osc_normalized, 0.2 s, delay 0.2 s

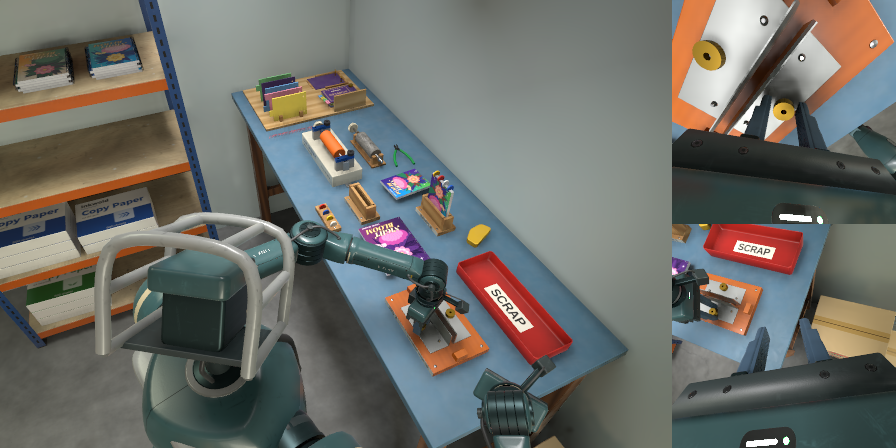R 460 -277 1058, 63 18 -76, 26 -97 -1, 40. L 548 3 855, 0 0 -100, -98 -21 0, 32. Base. Camera -51 -375 1898, 45 55 -71, 78 -63 0

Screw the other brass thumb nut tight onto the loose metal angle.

[0.000, 0.000, 0.000, 0.000, 0.000, 0.000, 0.27, 0.001, 0.003, -0.002, -0.006, 0.001, 0.692, 0.41, 0.000, 0.000, 0.000]
